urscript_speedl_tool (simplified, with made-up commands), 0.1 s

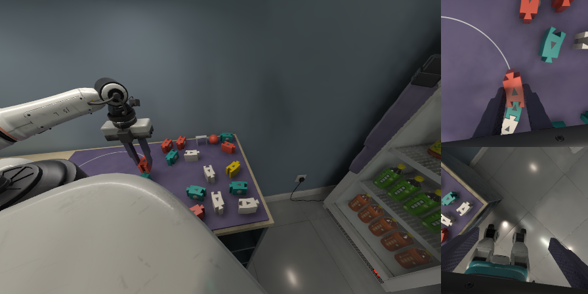R 245 151 94, 0 100 0, 70 0 -72, 128. L -289 397 389, -1 100 0, 99 1 15, 32. Base. Head 46 40. Camera 487, 0 64 76, 100 0 0

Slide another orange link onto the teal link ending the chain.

right: speedl(in_tool([0.000, 0.000, 0.000, 0.00, 0.00, 0.00]), a=5)
right: rq_move(0)
left: speedl(in_tool([0.001, 0.002, 0.063, 0.00, 0.00, 0.00]), a=5)
left: rq_move(213)
set_base([0.000, 0.000, 0.00])
set_head([0.00, 0.00])
